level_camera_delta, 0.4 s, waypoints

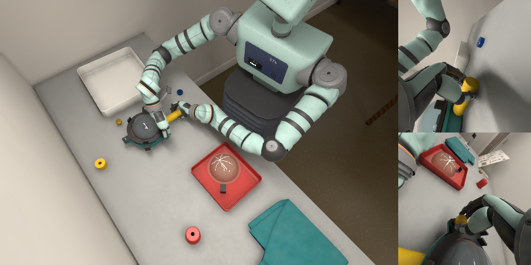R -130 890 493, 0 100 1, 39 1 -92, 19, tips 12 24 104, 18 56 106, 3 56 105. L -93 956 622, -53 84 -1, 57 35 -75, 25, tips 13 -21 104, 17 -59 106, 3 -58 105. Base. Camera 979, 1 88 48, 100 -1 0

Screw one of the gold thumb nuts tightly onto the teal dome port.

R500501498500608501485t503516495i499489497m501495498 L500500500500500500485t508450463i499540477m501524489 B500500500
